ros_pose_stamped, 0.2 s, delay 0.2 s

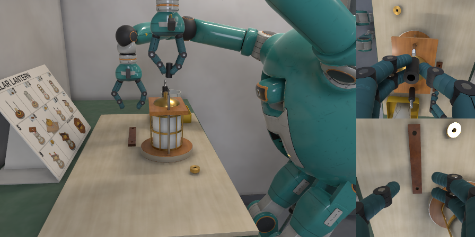R 607 -134 140, -1 -1 -100, -100 -2 1, 42, tips 0 -30 146, 12 29 147, -12 29 146. L 488 64 295, 0 0 -100, 100 1 0, 7, tips 0 11 145, 12 -13 146, -12 -12 146. Base. Camera 549 830 403, -11 -94 -31, -99 12 1
right_pose: {position: {x: 0.6066, y: -0.1340, z: 0.1400}, orientation: {x: 0.714, y: -0.700, z: -0.001, w: 0.006}}
right_gripper: {position: 0.0419}
right_thumb: {thumb_x: 0.0000, thumb_y: -0.0300, thumb_z: 0.1457}
right_index: {index_x: 0.0115, index_y: 0.0290, index_z: 0.1468}
right_middle: {middle_x: -0.0115, middle_y: 0.0289, middle_z: 0.1464}
left_pose: {position: {x: 0.4884, y: 0.0643, z: 0.2952}, orientation: {x: -0.704, y: -0.710, z: 0.002, w: 0.000}}
left_gripper: {position: 0.0070}
left_thumb: {thumb_x: 0.0000, thumb_y: 0.0114, thumb_z: 0.1451}
left_index: {index_x: 0.0115, index_y: -0.0130, index_z: 0.1464}
left_middle: {middle_x: -0.0115, middle_y: -0.0124, middle_z: 0.1465}
base: {forward: 0.0000, left: 0.0000, turn_left: 0.000}

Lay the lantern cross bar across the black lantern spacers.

right_pose: {position: {x: 0.6049, y: -0.1342, z: 0.0625}, orientation: {x: 0.714, y: -0.700, z: 0.000, w: 0.004}}
right_gripper: {position: 0.0421}
right_thumb: {thumb_x: 0.0000, thumb_y: -0.0301, thumb_z: 0.1457}
right_index: {index_x: 0.0115, index_y: 0.0291, index_z: 0.1467}
right_middle: {middle_x: -0.0115, middle_y: 0.0290, middle_z: 0.1464}
left_pose: {position: {x: 0.4884, y: 0.0643, z: 0.2951}, orientation: {x: -0.704, y: -0.710, z: 0.002, w: 0.000}}
left_gripper: {position: 0.0000}
left_thumb: {thumb_x: 0.0000, thumb_y: 0.0000, thumb_z: 0.1398}
left_index: {index_x: 0.0115, index_y: -0.0026, index_z: 0.1428}
left_middle: {middle_x: -0.0115, middle_y: -0.0027, middle_z: 0.1430}
